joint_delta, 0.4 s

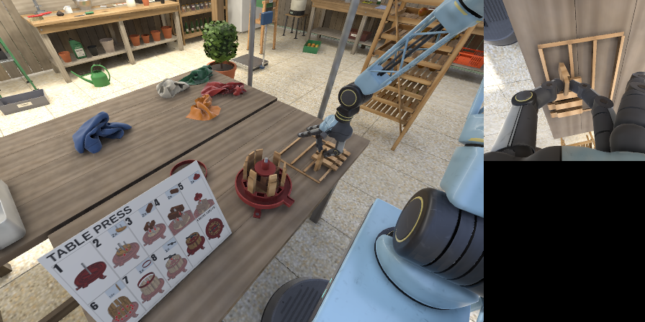R joints 82 36 36 127 -44 23 1, 406 -406 121, 12 -3 -99, 97 -23 12, 6, tips 0 -14 177, 30 121 161, 0 15 179, -30 125 157. Torso joints 554. Camera 219 372 744, 46 -55 -70, -76 -65 2

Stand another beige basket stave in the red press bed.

R517486525498523520483494t500527484i500492505m500459475r500490508
